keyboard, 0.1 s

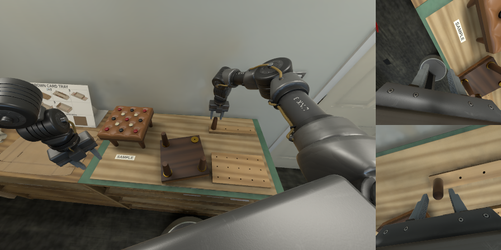R 182 597 591, 0 100 0, 100 0 -9, 50. L -366 459 222, 0 100 0, 71 0 70, 47. Base. Head -16 49. Camera 743, 0 75 66, 100 0 0

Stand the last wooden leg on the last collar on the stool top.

R> f9
